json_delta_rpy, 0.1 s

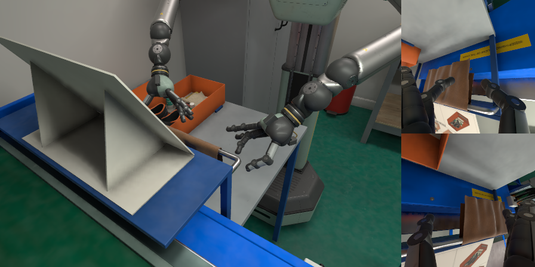R 779 -187 212, 61 46 -64, -61 80 0, 126, tips 0 -76 145, 23 98 133, 0 74 147, -23 100 131. L 787 132 210, 62 -46 -64, 59 80 0, 50, tips 0 34 145, 23 -102 130, 0 -33 147, -23 -103 129. Base. Camera 1274 372 711, -62 -49 -61, -59 80 -5

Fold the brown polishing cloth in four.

{"right": {"thumb": {"thumb_x": 0.0, "thumb_y": 1.6, "thumb_z": 0.0}, "index": {"index_x": 0.0, "index_y": 1.7, "index_z": -1.7}}, "left": {"position": {"x": 0.6, "y": 0.1, "z": -1.1}, "middle": {"middle_x": 0.0, "middle_y": 1.3, "middle_z": 0.0}}}
